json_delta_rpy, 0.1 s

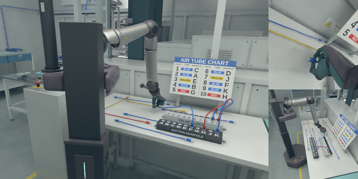R 477 -316 26, 4 7 -100, 84 -55 0, 0, tips 16 36 106, 19 57 106, 7 45 62, -10 42 56, -22 42 51. Base. Camera -822 -265 554, 95 8 -29, 9 -100 2

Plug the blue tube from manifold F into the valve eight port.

{"arm": {"position": {"x": -4.8, "y": -8.4, "z": 6.0}, "rotation": {"roll": -1.4, "pitch": 0.7, "yaw": 0.5}}}
